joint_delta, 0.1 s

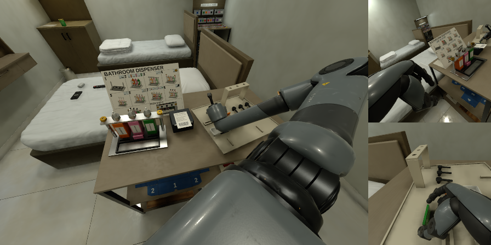R joints -1 106 -46 126 21 -67 -164, 441 -536 42, 65 -14 -74, -35 -93 -14, 38, tips 17 9 124, 27 84 125, 6 43 74, -13 40 66. L joints 61 74 -32 69 121 -87 -28, 617 355 304, -16 -30 -94, -68 72 -12, 12, tips 17 -26 124, 25 -67 125, 6 -44 75, -13 -40 66. Torso joints 612. Base. Head -38 48. Camera 112 -49 565, 53 -41 -74, -62 -79 0

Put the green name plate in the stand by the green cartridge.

R500488498494492497498501t500500500i500500500m500500500r500500500 Lt501500500i500501500m500500500r500500500 B500500500
